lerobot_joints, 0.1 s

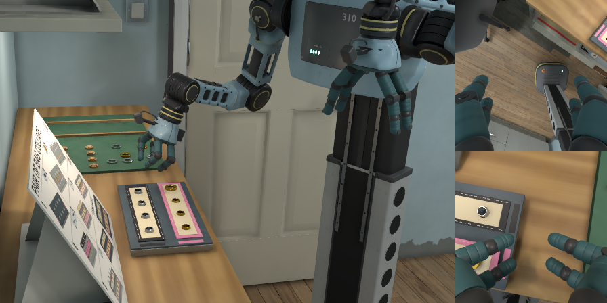R joints -19 22 6 125 13 -84 117, 399 -335 911, 39 -12 -91, -33 -94 -2, 38, tips 19 -27 112, 19 27 112, -19 27 112, -19 -27 112. L joints 126 65 -110 109 109 -98 133, 431 290 1210, 0 0 -100, 0 -100 0, 112, tips 19 66 131, 19 -66 131, -19 -66 131, -19 66 131. Torso joints 815. Base. Camera 1326 813 1494, -68 -65 -34, -70 71 5
{"right_j1.pos": -19.0, "right_j2.pos": 21.7, "right_j3.pos": 5.8, "right_j4.pos": 125.4, "right_j5.pos": 13.0, "right_j6.pos": -84.2, "right_j7.pos": 117.1, "right_grip.pos": 34, "right_thumb_x.pos": 18.6, "right_thumb_y.pos": -27.1, "right_thumb_z.pos": 111.7, "right_index_x.pos": 18.6, "right_index_y.pos": 27.2, "right_index_z.pos": 112.0, "right_middle_x.pos": -18.6, "right_middle_y.pos": 26.6, "right_middle_z.pos": 111.6, "right_ring_x.pos": -18.6, "right_ring_y.pos": -26.9, "right_ring_z.pos": 111.5, "left_j1.pos": 126.4, "left_j2.pos": 64.7, "left_j3.pos": -109.8, "left_j4.pos": 108.5, "left_j5.pos": 108.6, "left_j6.pos": -97.9, "left_j7.pos": 132.5, "left_grip.pos": 100, "left_thumb_x.pos": 18.6, "left_thumb_y.pos": 66.1, "left_thumb_z.pos": 131.0, "left_index_x.pos": 18.6, "left_index_y.pos": -66.1, "left_index_z.pos": 131.0, "left_middle_x.pos": -18.6, "left_middle_y.pos": -66.1, "left_middle_z.pos": 131.0, "left_ring_x.pos": -18.6, "left_ring_y.pos": 66.1, "left_ring_z.pos": 131.0, "t1.pos": 815.3, "forward.pos": 0.0, "left.pos": 0.0, "turn_left.pos": 0.0}

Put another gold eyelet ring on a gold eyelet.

{"right_j1.pos": -22.4, "right_j2.pos": 20.2, "right_j3.pos": 17.2, "right_j4.pos": 123.3, "right_j5.pos": 12.3, "right_j6.pos": -83.9, "right_j7.pos": 123.2, "right_grip.pos": 34, "right_thumb_x.pos": 18.6, "right_thumb_y.pos": -27.2, "right_thumb_z.pos": 111.7, "right_index_x.pos": 18.6, "right_index_y.pos": 27.1, "right_index_z.pos": 112.3, "right_middle_x.pos": -18.6, "right_middle_y.pos": 26.9, "right_middle_z.pos": 111.6, "right_ring_x.pos": -18.6, "right_ring_y.pos": -27.8, "right_ring_z.pos": 112.0, "left_j1.pos": 126.3, "left_j2.pos": 64.5, "left_j3.pos": -109.8, "left_j4.pos": 108.4, "left_j5.pos": 108.6, "left_j6.pos": -97.9, "left_j7.pos": 132.5, "left_grip.pos": 100, "left_thumb_x.pos": 18.6, "left_thumb_y.pos": 66.1, "left_thumb_z.pos": 131.0, "left_index_x.pos": 18.6, "left_index_y.pos": -66.1, "left_index_z.pos": 131.0, "left_middle_x.pos": -18.6, "left_middle_y.pos": -66.1, "left_middle_z.pos": 131.0, "left_ring_x.pos": -18.6, "left_ring_y.pos": 66.1, "left_ring_z.pos": 131.0, "t1.pos": 815.2, "forward.pos": 0.0, "left.pos": 0.0, "turn_left.pos": 0.0}
